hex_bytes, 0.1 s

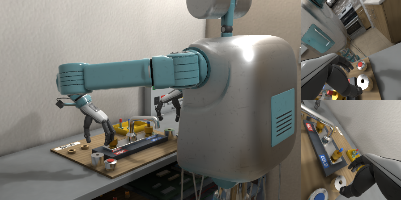R 82 446 1540, 0 100 0, -94 0 33, 57, tips 15 10 124, 24 82 125, 7 83 125. L -189 446 1246, 0 100 0, -95 0 30, 57, tips 15 -11 125, 23 -82 126, 6 -83 125. Base. Camera 546, 0 23 97, 100 0 0

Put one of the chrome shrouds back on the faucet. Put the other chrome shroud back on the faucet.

7FC7F98607FE7F770E6808008008008008008008008008008088088618007FE71B66F800800800800800800800800800800800800
